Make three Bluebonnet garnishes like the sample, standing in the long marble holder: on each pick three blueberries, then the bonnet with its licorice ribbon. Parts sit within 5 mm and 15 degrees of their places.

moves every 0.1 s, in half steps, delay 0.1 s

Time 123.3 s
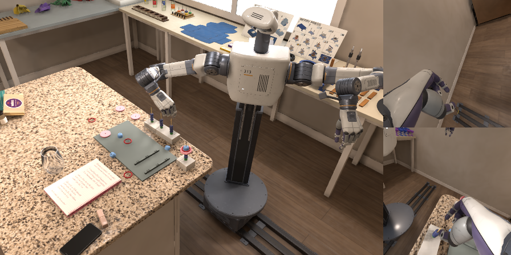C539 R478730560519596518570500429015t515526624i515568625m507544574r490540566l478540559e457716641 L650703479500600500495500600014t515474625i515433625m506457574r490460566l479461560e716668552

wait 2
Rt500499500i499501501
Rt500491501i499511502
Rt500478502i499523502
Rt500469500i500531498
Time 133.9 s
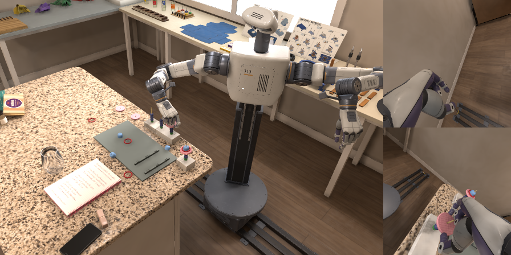C539 R478749560499600500570501429029t515517610i516577611m506545563r490543556l478542551e467723653 L650703479500600500495500600014t515474625i515433625m506457574r490460566l479461560e716668552

Rt499496507i500503506
Rt500497505i500502505
Rt501497502i500503502m500499504r500500503l500499501
Rt501497501i500504501m500498507r500499504l501498505
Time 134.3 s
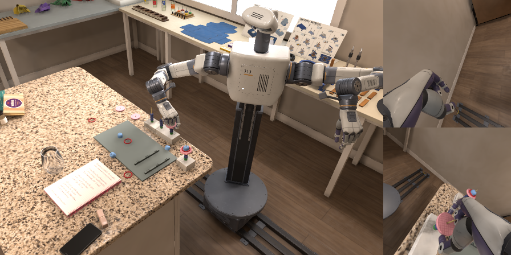C539 R478750560499600500570501429035t514513617i515580617m506545563r490543556l478542551e467723653 L650703479500600500495500600014t515474625i515433625m506457574r490460566l479461560e716668552

R500490500t500497500m500498508r500496505l500498504
R500466500i500503500m500500506r500498505l501498505
R500446498t501505493i501492489m500500505r500499506l501499505
R500438490500496502500t502511489i501490489
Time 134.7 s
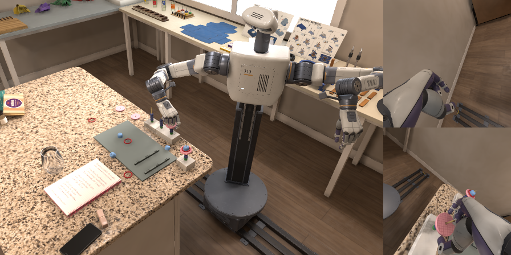C539 R478747560499600500570501429039t515509617i515584618m506543572r490540562l478539555e466723653 L650703479500600500495500600014t515474625i515433625m506457574r490460566l479461560e716668552

R498458474502492504500t501506496i500499499m500500501l500500502
R492502448506486506500t500503497i499500500m500500498r500500499l500500499
R490546426508478506500t499499498i500499498m500501500r500500501l500500501e436420434
R491578418510472510500t500500497i501498496m500500501r500500501l500500501
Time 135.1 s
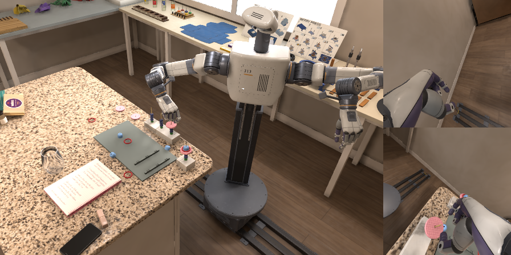C539 R478740556496600501573503432028t516518610i516578612m506543574r490540566l479539559e460716646 L650703479500600500495500600014t515474625i515433625m506457574r490460566l479461560e716668552

R490590422510470510500t500501498i500499498m500500501r500500501
R490592438508472512500i500498499
R490584456506478510500t500504499i500495499m500500498r500500498l500500498
R492566476504486506500t501500500i500499500m500500499r500500499l501500500e489398410
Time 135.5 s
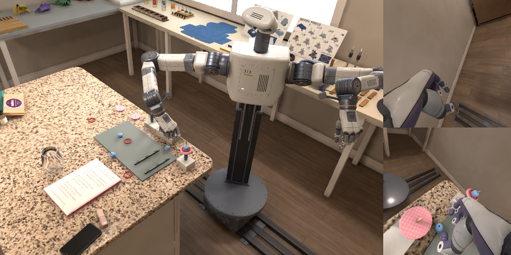C539 R476755541489599507584513448025t516519606i516575607m506543574r490540566l478539560e448692627 L650703479500600500495500600014t515474625i515433625m506457574r490460566l479461560e716668552

R496544490500492502500t500502500i500498500m500500499r500500499l501500499e498452446
R498524498t501500500i500501500m500500501r500500501l500500501e500490480
Ri500501500e500498496
hold
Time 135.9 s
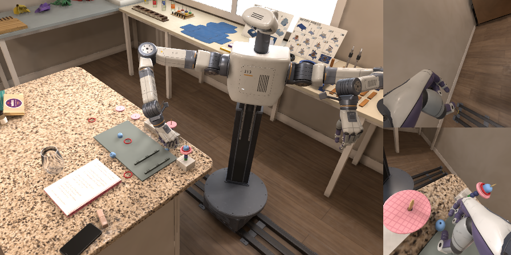C539 R475765538486599508588516454022t516521606i517572607m506543573r490540565l479539559e446677614 L650703478500600500495500600014t515474625i515433625m506457574r490460566l479461560e716668552

hold
R502514504500500502500
R500530510t499500500
R498536512
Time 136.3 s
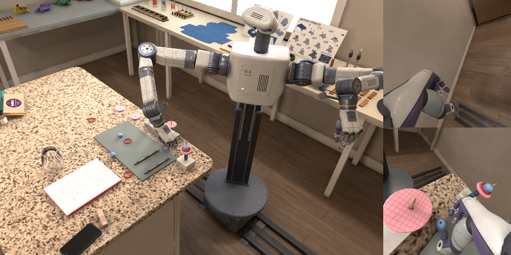C539 R475766538486599507587516454023t517521606i517573607m506543574r490540566l478539560e446678614 L650703479500600500495500600014t515474625i515433625m506457574r490460566l479461560e716668552

R496528506t500505500i500496500
R498518502
Ri501496500
Rt500502500i500496500
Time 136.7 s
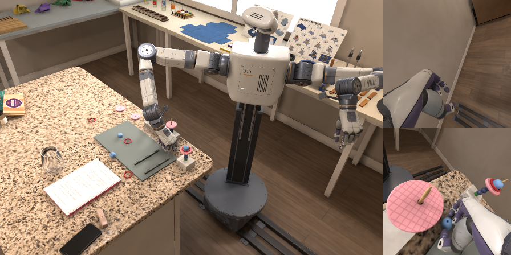C539 R474771540485599507587517454018t517524606i517570607m506543574r490540566l478539560e446678613 L650703479500600500495500600014t515474625i515433625m506457574r490460566l479461560e716668552

Ri500496500
Rt500502500i500496500
Rt501503500i501496500
Rt501503500i500498500
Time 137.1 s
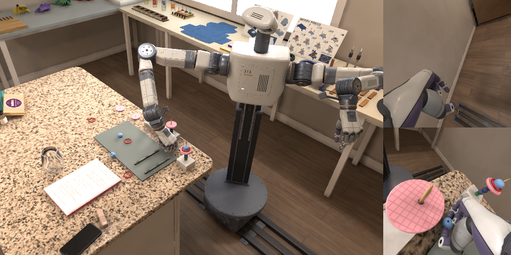C539 R475772540485599507587517454013t517526606i517566607m506543574r490540566l478539560e446678613 L650703479500600500495500600014t515474625i515433625m506457574r490460566l479461560e716668552

Rt500500499r500500499l501500499
Rt500501499i500498499m500500497r500500497l501500497
R502490502
R504472506502502498500t500503500i500497499m500500497r500500497l500500497
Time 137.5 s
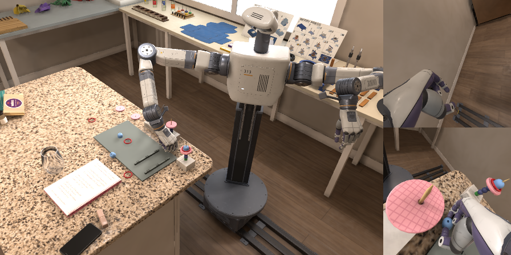C539 R475772540485599507587516454012t517527606i517565608m506543573r490540565l479539558e446678613 L650703479500600500495500600014t515474625i515433625m506457574r490460566l479461560e716668552

R506452510508502492500i501496499m500500497r500500497
R508438514516504482500m500500497r500500497l500501498
R508434516522506476500t500503499m500500497r500501498
R504438516526506472500r500501498l500501499
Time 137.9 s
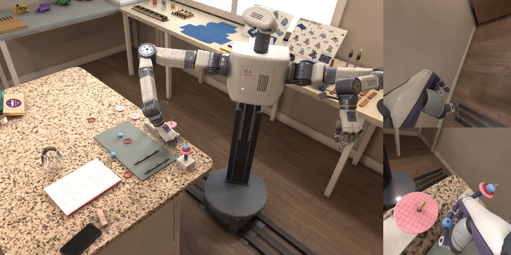C539 R476764542490599512588514454011t517528607i518564608m506544569r490540561l479539555e446680617 L650703479500600500495500600014t515474625i515433625m506457574r490460566l479461560e716668552

R502442518528506470500
R502446522528506470500
R504442528526506472500
R504436538524506474500
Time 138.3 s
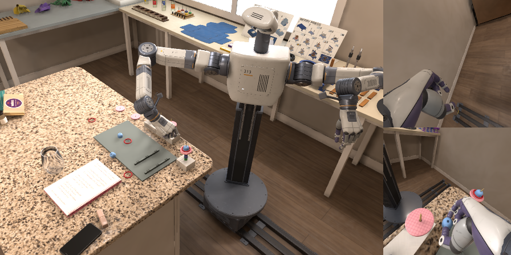C539 R477752546510595529587506452011t517528607i518564608m506544567r490541559l478540554e446679617 L650703478500600500495500600014t515474625i515433625m506457574r490460566l479461560e716668552

R504430548518504478500
R506434556e510596564
R506450554504500496500e516600556
R504472546e518580542
